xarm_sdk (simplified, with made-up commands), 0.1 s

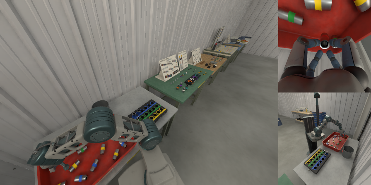R 393 511 908, 38 32 -87, 2 94 35, 33, tips 0 -30 158, 31 0 158, 0 22 154, -22 0 155. Base. Camera 19 130 1561, 72 -31 -63, -39 -92 0
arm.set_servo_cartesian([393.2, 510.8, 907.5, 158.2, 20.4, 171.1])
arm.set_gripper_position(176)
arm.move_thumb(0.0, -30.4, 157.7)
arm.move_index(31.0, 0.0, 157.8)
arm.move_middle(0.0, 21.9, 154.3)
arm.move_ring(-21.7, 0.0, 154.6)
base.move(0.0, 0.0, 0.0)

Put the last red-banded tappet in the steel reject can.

arm.set_servo_cartesian([392.6, 511.5, 931.5, 156.9, 21.7, 170.6])
arm.set_gripper_position(98)
arm.move_thumb(0.0, -23.3, 155.4)
arm.move_index(19.5, 0.0, 154.8)
arm.move_middle(0.0, 21.2, 154.5)
arm.move_ring(-21.6, 0.0, 154.6)
base.move(0.2, 0.0, 0.0)
